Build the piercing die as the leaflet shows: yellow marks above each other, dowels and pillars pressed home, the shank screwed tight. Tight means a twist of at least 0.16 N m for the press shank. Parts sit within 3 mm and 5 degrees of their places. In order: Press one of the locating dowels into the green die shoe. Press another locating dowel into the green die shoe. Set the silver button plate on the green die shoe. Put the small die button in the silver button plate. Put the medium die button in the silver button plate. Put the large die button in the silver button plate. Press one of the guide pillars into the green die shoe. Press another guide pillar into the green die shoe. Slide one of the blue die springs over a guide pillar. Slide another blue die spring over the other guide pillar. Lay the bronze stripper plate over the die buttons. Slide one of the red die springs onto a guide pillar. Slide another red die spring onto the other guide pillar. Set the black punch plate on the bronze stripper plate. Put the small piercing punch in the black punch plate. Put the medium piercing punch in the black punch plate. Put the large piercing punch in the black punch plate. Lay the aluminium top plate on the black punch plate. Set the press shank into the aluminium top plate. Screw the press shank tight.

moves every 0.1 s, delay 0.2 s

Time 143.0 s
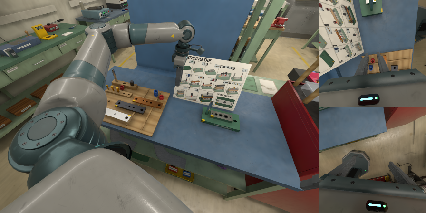C549 R617608252500600500574500433128e652576183 L523615395501600500466500406031e439550377 E542548

L429498533
L429498533
L429498532
L429498532
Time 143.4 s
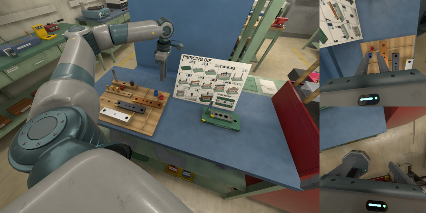C549 R617608252500600500574500433128e652576183 L501614406500600500466500406031e422551373 E542548

L429498532
L429497533
L429497533
L429497533
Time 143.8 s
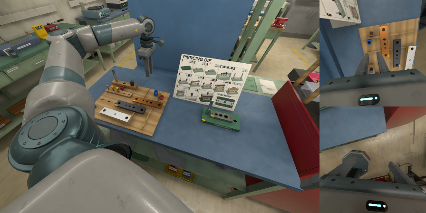C549 R617608252500600500574500433128e652576184 L479614416500600500466500406031e409552367 E542548

L429498532e479499487
L429498532e483498489
L429498532e487498492
L429497533e491499494
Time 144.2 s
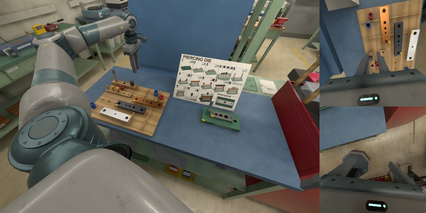C549 R617608252500600500574500433128e652576183 L458614427500600499466500406031e402553363 E542548

L430497533
L431498532
L434499530
L441502526
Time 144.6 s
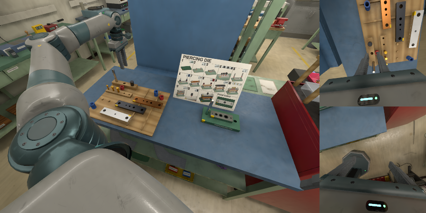C549 R617608252500600500574500433128e652577183 L436614438501600499466500406031e399552361 E542548

L450505522
L462512517
L473517512
L484519507
